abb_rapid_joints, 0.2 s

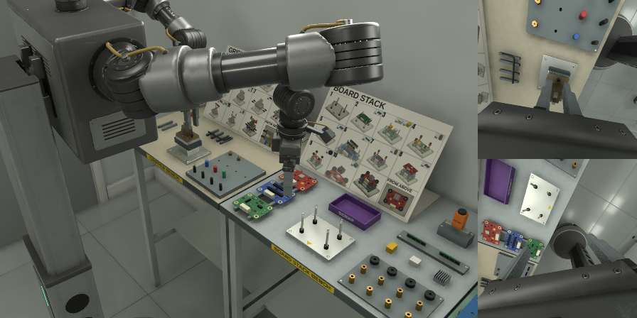R joints 109 47 -126 130 -65 -4 33, 399 -319 1102, 0 0 -100, -71 -71 0, 110. L joints 90 31 -122 112 -59 -12 -94, 443 235 990, 0 0 -100, -99 -15 0, 21. Torso joints 929. Base. Camera -247 -1032 1774, 48 69 -54, 82 -58 -1
T_ROB_R: MoveAbsJ [109.0,47.3,-125.8,130.3,-65.3,-3.9,33.1], vmax, fine, tool0;
T_ROB_R: g_MoveTo 110.0;
T_ROB_L: MoveAbsJ [89.8,31.0,-122.4,111.7,-59.4,-11.6,-94.1], vmax, fine, tool0;
T_ROB_L: g_MoveTo 20.8;
Set_torso [928.5];
Set_base [0.0,0.0,0.0];

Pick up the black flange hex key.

T_ROB_R: MoveAbsJ [108.9,47.2,-125.7,130.2,-65.2,-3.8,33.0], vmax, fine, tool0;
T_ROB_L: MoveAbsJ [90.0,32.1,-120.0,109.2,-61.3,-9.5,-78.9], vmax, fine, tool0;
